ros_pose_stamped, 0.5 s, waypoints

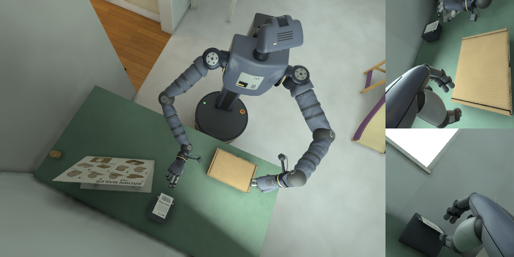R 738 -283 885, 87 -17 -47, 46 -9 89, 26, tips 15 26 124, 23 67 126, 6 68 125, -10 40 66, -21 39 59. L 617 160 972, -4 8 -100, -44 89 8, 40, tips 15 -19 124, 24 -75 125, 6 -74 125, -10 -40 66, -21 -39 59. Base. Camera 719 -231 1981, -29 -1 -96, -22 97 5
right_pose: {position: {x: 0.7385, y: -0.2826, z: 0.8846}, orientation: {x: 0.662, y: 0.543, z: 0.328, w: 0.400}}
right_gripper: {position: 0.0260}
right_thumb: {thumb_x: 0.0148, thumb_y: 0.0262, thumb_z: 0.1242}
right_index: {index_x: 0.0232, index_y: 0.0669, index_z: 0.1257}
right_middle: {middle_x: 0.0061, middle_y: 0.0676, middle_z: 0.1255}
right_ring: {ring_x: -0.0097, ring_y: 0.0400, ring_z: 0.0659}
right_little: {little_x: -0.0213, little_y: 0.0393, little_z: 0.0594}
left_pose: {position: {x: 0.6167, y: 0.1601, z: 0.9725}, orientation: {x: 0.228, y: -0.973, z: -0.041, w: 0.009}}
left_gripper: {position: 0.0400}
left_thumb: {thumb_x: 0.0151, thumb_y: -0.0193, thumb_z: 0.1241}
left_index: {index_x: 0.0236, index_y: -0.0747, index_z: 0.1252}
left_middle: {middle_x: 0.0063, middle_y: -0.0740, middle_z: 0.1250}
left_ring: {ring_x: -0.0101, ring_y: -0.0402, ring_z: 0.0662}
left_little: {little_x: -0.0209, little_y: -0.0391, little_z: 0.0595}
base: {forward: 0.0000, left: 0.0000, turn_left: 0.000}

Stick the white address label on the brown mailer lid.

right_pose: {position: {x: 0.7538, y: -0.2857, z: 0.8714}, orientation: {x: 0.662, y: 0.543, z: 0.327, w: 0.399}}
right_gripper: {position: 0.0263}
right_thumb: {thumb_x: 0.0149, thumb_y: 0.0259, thumb_z: 0.1243}
right_middle: {middle_x: 0.0061, middle_y: 0.0677, middle_z: 0.1256}
right_ring: {ring_x: -0.0098, ring_y: 0.0400, ring_z: 0.0658}
right_little: {little_x: -0.0210, little_y: 0.0393, little_z: 0.0597}
left_pose: {position: {x: 0.6164, y: 0.1601, z: 0.9726}, orientation: {x: 0.228, y: -0.973, z: -0.041, w: 0.009}}
left_gripper: {position: 0.0402}
left_thumb: {thumb_x: 0.0152, thumb_y: -0.0189, thumb_z: 0.1243}
left_index: {index_x: 0.0237, index_y: -0.0745, index_z: 0.1257}
left_middle: {middle_x: 0.0063, middle_y: -0.0742, middle_z: 0.1250}
left_ring: {ring_x: -0.0101, ring_y: -0.0401, ring_z: 0.0666}
left_little: {little_x: -0.0206, little_y: -0.0392, little_z: 0.0595}
base: {forward: -0.0001, left: 0.0000, turn_left: 0.000}
